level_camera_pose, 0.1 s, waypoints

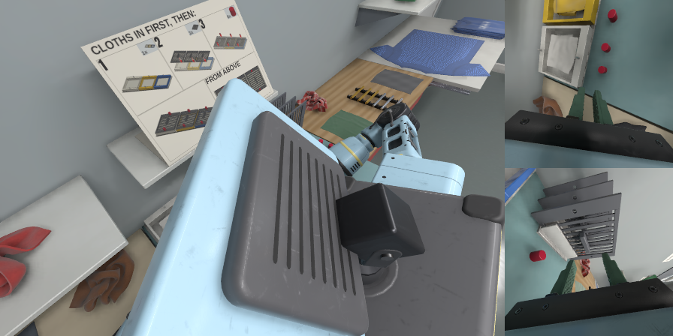R 153 705 728, -21 4 98, -2 -100 4, 49. L -254 687 219, -28 83 48, 61 54 -58, 16. Base. Camera 821, -7 76 65, 100 9 0
R538676432479504598498400504049 L436672305472583548561554442016 B500500500

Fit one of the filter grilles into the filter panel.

R541677434481501598499400501049
